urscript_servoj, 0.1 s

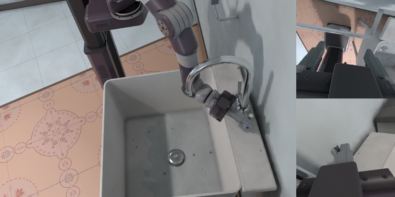R joints 56 64 38 71 -14 -72 16, 423 -633 969, 73 -66 -20, -69 -68 -25, 0. L joints -37 36 9 94 0 40 37, 405 -74 1081, 0 0 -100, 0 -100 0, 94. Torso joints 852. Camera 192 -1121 1871, -9 58 -81, 99 -6 -15
servoj([0.9722, 1.1115, 0.6639, 1.2464, -0.2444, -1.2568, 0.2873]) # right
rq_move(255) # right
servoj([-0.6463, 0.6352, 0.1639, 1.6426, 0.0013, 0.7005, 0.6465]) # left
rq_move(0) # left
set_torso([0.852])

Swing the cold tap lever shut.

servoj([0.9605, 1.1223, 0.6537, 1.2291, -0.2459, -1.2507, 0.2950]) # right
servoj([-0.6430, 0.6382, 0.1634, 1.6397, 0.0026, 0.7018, 0.6427]) # left
